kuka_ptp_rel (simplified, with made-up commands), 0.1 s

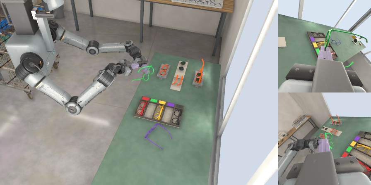R joints 44 14 -6 98 -68 -37 76, 672 -94 335, 72 62 -31, 53 -79 -31, 0. L joints 54 2 -4 46 -62 -18 31, 754 15 197, 49 -82 -30, -76 -57 32, 4. Torso joints 371. Base. Camera 663 -1312 1262, 2 72 -69, 100 -1 2

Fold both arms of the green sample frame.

R: GRIP(0.1)
L: PTP_REL {A1 0.03, A2 -0.03, A3 -0.01, A4 -0.05, A5 0.04, A6 0.02, A7 -0.02}
L: GRIP(0.0)
SET_base({forward 0.0, left 0.0, turn_left 1.78})
